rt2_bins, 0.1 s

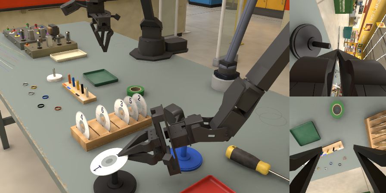R 428 -118 185, 1 -1 -100, 17 99 0, 66. L 532 294 80, 88 -39 -27, 25 -11 96, 0. Camera 708 737 444, -40 -80 -44, -89 45 0

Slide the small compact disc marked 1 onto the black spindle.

0 128 128 128 128 128 128 0 128 128 128 129 128 127 255
